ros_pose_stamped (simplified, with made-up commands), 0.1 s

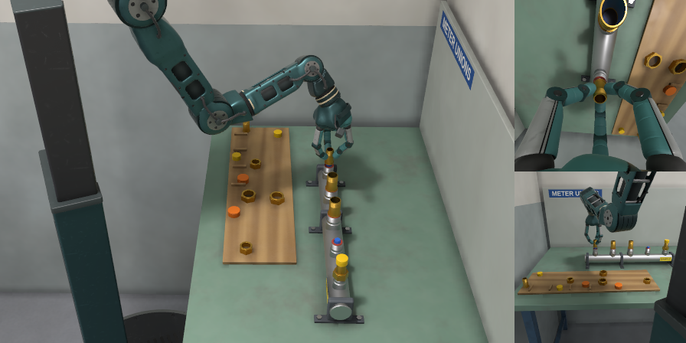R 536 -29 963, 0 0 -100, -71 71 0, 15, tips 0 -16 152, 14 8 152, -14 8 152. Base. Camera -158 -1288 1960, 29 75 -60, 93 -36 0
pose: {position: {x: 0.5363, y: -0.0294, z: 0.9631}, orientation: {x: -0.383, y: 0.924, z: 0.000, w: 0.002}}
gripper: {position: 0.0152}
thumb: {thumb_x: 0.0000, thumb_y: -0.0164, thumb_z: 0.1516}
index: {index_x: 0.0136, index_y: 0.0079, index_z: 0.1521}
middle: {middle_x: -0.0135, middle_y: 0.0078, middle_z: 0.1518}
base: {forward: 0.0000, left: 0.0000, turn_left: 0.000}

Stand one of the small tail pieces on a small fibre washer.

pose: {position: {x: 0.5363, y: -0.0294, z: 0.9590}, orientation: {x: -0.383, y: 0.924, z: 0.000, w: 0.002}}
gripper: {position: 0.0008}
thumb: {thumb_x: 0.0000, thumb_y: -0.0073, thumb_z: 0.1473}
index: {index_x: 0.0012, index_y: 0.0012, index_z: 0.1455}
middle: {middle_x: -0.0026, middle_y: 0.0014, middle_z: 0.1460}
base: {forward: 0.0002, left: 0.0000, turn_left: 0.000}
